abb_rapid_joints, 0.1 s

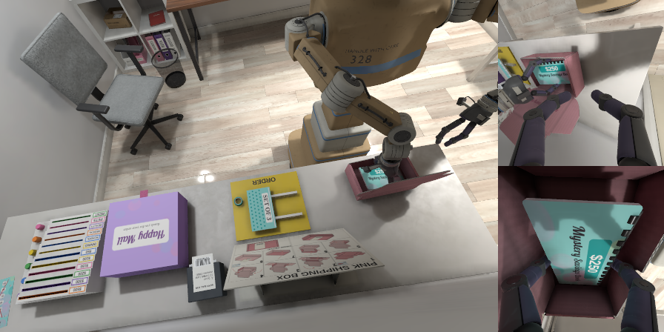R joints 96 -7 -119 58 -55 22 -20, 461 -22 839, 1 18 -98, -100 -4 -2, 91, tips 0 -55 146, 0 53 147. L joints 104 52 -104 119 -49 2 67, 411 175 950, 25 -49 -83, 9 87 -49, 31, tips 0 24 146, 0 -23 146. Torso joints 482. Base. Camera 789 -488 1767, -45 -5 -89, 13 98 -12
T_ROB_R: MoveAbsJ [96.0,-7.1,-119.4,58.5,-55.1,21.7,-20.2], vmax, fine, tool0;
T_ROB_R: g_MoveTo 90.8;
T_ROB_R: Set_thumb [0.0,-54.7,146.0];
T_ROB_R: Set_index [0.0,52.7,146.7];
T_ROB_L: MoveAbsJ [103.7,51.8,-104.1,119.3,-48.9,1.6,66.9], vmax, fine, tool0;
T_ROB_L: g_MoveTo 30.5;
T_ROB_L: Set_thumb [0.0,24.1,146.0];
T_ROB_L: Set_index [0.0,-23.0,146.3];
Set_torso [482.0];
Set_base [0.0,0.0,0.0];

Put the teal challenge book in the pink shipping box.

T_ROB_R: MoveAbsJ [96.0,-6.8,-119.4,58.8,-55.0,21.6,-20.3], vmax, fine, tool0;
T_ROB_R: g_MoveTo 76.0;
T_ROB_R: Set_thumb [0.0,-49.7,146.0];
T_ROB_R: Set_index [0.0,45.7,146.7];
T_ROB_L: MoveAbsJ [103.7,51.8,-104.1,119.3,-48.9,1.5,66.9], vmax, fine, tool0;
T_ROB_L: g_MoveTo 31.0;
T_ROB_L: Set_thumb [0.0,24.1,146.5];
T_ROB_L: Set_index [0.0,-23.4,146.4];
Set_base [0.0,0.1,0.0];
